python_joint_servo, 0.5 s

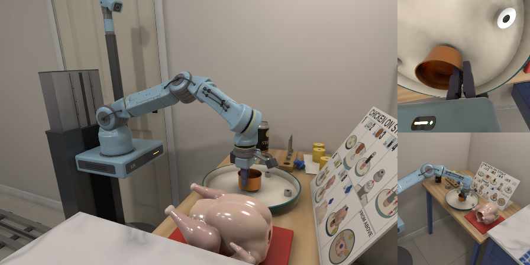R joints -5 69 -47 57 22 84 130, 720 -154 50, 0 0 -100, -17 -99 0, 4. Torso joints 471. Base. Camera 899 -835 401, -42 87 -26, 91 42 -5
arm.servo_j([-0.084, 1.199, -0.812, 0.991, 0.383, 1.458, 2.275])
arm.gripper.move(0.004)
torso.move(0.471)
base.move(0.000, 0.000, 0.000)

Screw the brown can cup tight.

arm.servo_j([-0.110, 1.214, -0.882, 1.007, 0.430, 1.489, 2.368])
arm.gripper.move(0.000)
